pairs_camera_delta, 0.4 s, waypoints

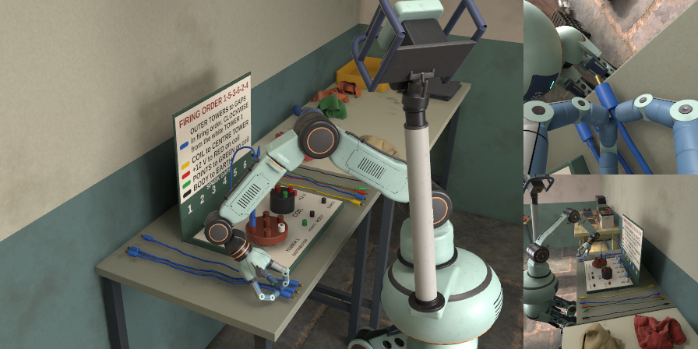R 52 317 1587, 65 71 25, -74 53 42, 6, tips 0 -11 130, 13 6 132, -8 2 132. Base. Camera 1048, 0 -89 -47

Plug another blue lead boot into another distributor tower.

position x=+0 y=-12 z=-7 rotation rx=+0.4 ry=-0.8 rz=-0.3 grip=-6 thumb thumb_x=+0 thumb_y=+3 thumb_z=-1 index index_x=-10 index_y=-4 index_z=-7 middle middle_x=+10 middle_y=-3 middle_z=-6 | base forward=+0 left=-1 turn_left=-0.1
